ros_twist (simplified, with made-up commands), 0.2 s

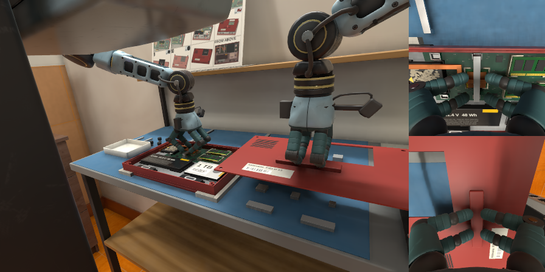R 287 -181 877, 0 1 -100, -100 0 0, 9, tips 19 -13 108, 19 13 109, -19 13 109, -19 -13 109. L 376 180 819, 0 0 -100, 0 -100 0, 22, tips 19 19 109, 19 -19 109, -19 -19 110, -19 19 109. Base. Camera -114 -250 1073, 76 57 -30, 57 -81 -11

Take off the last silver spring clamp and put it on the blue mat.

right_twist: {linear: {x: 0.000, y: 0.000, z: 0.000}, angular: {x: 0.00, y: 0.00, z: 0.00}}
right_gripper: {position: 0.000}
right_thumb: {thumb_x: 0.000, thumb_y: 0.000, thumb_z: 0.000}
right_index: {index_x: 0.000, index_y: 0.000, index_z: 0.000}
right_middle: {middle_x: 0.000, middle_y: 0.000, middle_z: 0.000}
right_ring: {ring_x: 0.000, ring_y: 0.000, ring_z: 0.000}
left_twist: {linear: {x: 0.000, y: 0.000, z: 0.000}, angular: {x: 0.00, y: 0.00, z: 0.00}}
left_gripper: {position: 0.015}
left_thumb: {thumb_x: 0.000, thumb_y: -0.027, thumb_z: 0.002}
left_index: {index_x: 0.000, index_y: 0.027, index_z: 0.000}
left_middle: {middle_x: 0.000, middle_y: 0.027, middle_z: 0.001}
left_ring: {ring_x: 0.000, ring_y: -0.025, ring_z: 0.000}
cmd_vel: {linear: {x: 0.000, y: 0.000}, angular: {z: 0.00}}
